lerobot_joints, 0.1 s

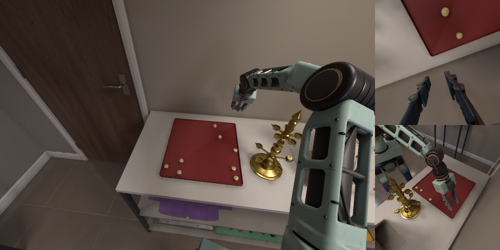R joints 3 52 30 74 -46 34 36, 754 171 176, 49 7 -87, -14 99 0, 38. Torso joints 407. Camera -4 166 727, 66 27 -70, 38 -93 0
{"j1.pos": 2.7, "j2.pos": 51.7, "j3.pos": 29.7, "j4.pos": 74.0, "j5.pos": -45.7, "j6.pos": 34.5, "j7.pos": 35.6, "grip.pos": 28, "t1.pos": 407.4}

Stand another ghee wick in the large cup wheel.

{"j1.pos": -4.6, "j2.pos": 53.5, "j3.pos": 25.0, "j4.pos": 74.5, "j5.pos": -49.3, "j6.pos": 32.8, "j7.pos": 46.6, "grip.pos": 28, "t1.pos": 407.1}
